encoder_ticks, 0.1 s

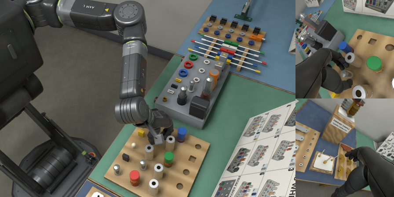R joints 115 75 -91 117 -104 84 -128, 444 -353 247, 0 0 -100, 98 -19 0, 96, tips 15 -12 123, 21 106 124, 4 106 125, -13 107 122, -28 104 102. L joints 94 20 -106 81 70 -96 130, 546 152 38, -4 -8 -100, -36 -93 9, 30, tips 15 -24 125, 24 -69 125, 7 -70 125, -10 -40 66, -21 -39 59. Torso joints 305. Base. Camera 773 -259 807, -35 54 -77, 84 54 -1
3358,2898,1018,3374,864,3006,597,96,15,-12,123,21,106,124,4,106,125,-13,107,122,-28,104,102,3120,2281,842,2965,2847,957,3527,30,15,-24,125,24,-69,125,7,-70,125,-10,-40,66,-21,-39,59,305,0,0,2048

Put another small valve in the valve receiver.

3358,2898,1018,3374,864,3006,597,96,15,-12,123,21,106,124,4,106,125,-13,107,122,-28,104,102,3120,2282,842,2966,2847,957,3526,25,15,-30,125,24,-65,125,7,-66,125,-10,-40,65,-21,-39,59,305,0,0,2048
